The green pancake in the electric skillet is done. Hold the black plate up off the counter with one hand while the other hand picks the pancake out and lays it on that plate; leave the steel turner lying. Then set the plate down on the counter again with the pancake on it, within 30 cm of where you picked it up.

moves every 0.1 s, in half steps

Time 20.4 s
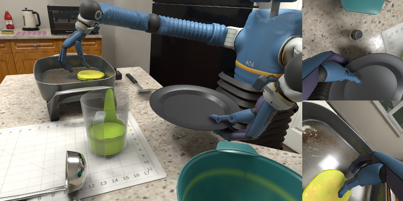C525 R430567470514599505408515463056t515506644i523577642m506577642r489577637e505528584 L550569373435536567481407531003t514464645i522445642m506446643r490446638e701553349

R527520488498500503500
R514522495
R506522499499500502500
R503516502
R502508504499500502500
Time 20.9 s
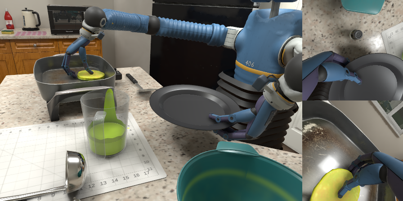C525 R432572468512599505408513463057t515505643i523577642m506577642r489577637e504531585 L550569373435536567481407532003t514464645i522445642m506446643r490446638e701553349

hold
Rt500501500
hold
Rt500502500i500498500m500498500r500499500
R505502504501500498500t500505501i500495500m500495500r500495500
R505502504502500494500t500509501i500492500m500491500r500492500
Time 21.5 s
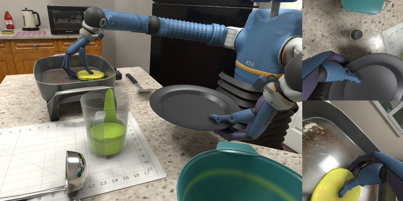C525 R433573468513599505408514463052t514507644i523573642m506574642r489574637e504531585 L550569373435536567481407531003t514464645i522445642m506446643r490446638e700553349

R505502504503500492500t500511501i500490500m500490500r500490500
R504502505503500492500t501511501i500495500m500495500r500495500
R506502505502500494500t501500500i500494500m500495500r500495500
R506504505502500494500t501506501i500496499m500498499r500495500
R506504505503500492500t501517501i499490497m500494498r500494500
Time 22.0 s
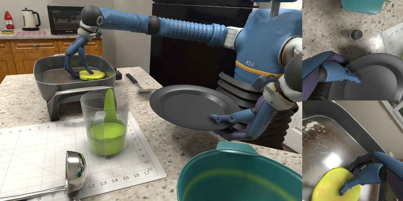C525 R434573469519598507409520464042t515510644i523568643m506566642r489566637e505531582 L550569373435536567481407531003t514464645i522445642m506446643r490446638e700553349

R506504505503500490500t501529501i498485495m500493497
R506504505503500490500t501531500i498485495m500492497
R506504505505500491500t502529500i499486496m500492498r500495500
R506506505505500491500t501522499i499490498r500493500
R505506504505500491500t501514500i500494500m500495501r500492500
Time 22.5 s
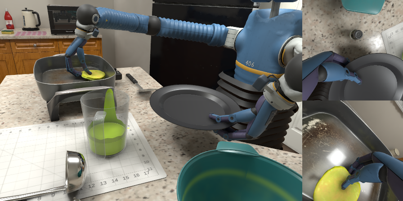C525 R435573469529595511411531465019t515524645i522557640m506558640r489561638e505531578 L550569373435536567481407532003t514464645i522445642m506446643r490446638e700553349

Rt501509500i500496501m500497501r500493499
R505504504t501506501i500497501r501496498
Rt500505500i500497500
Rt500505500i500498500m500498500
Rt500505500r500499500
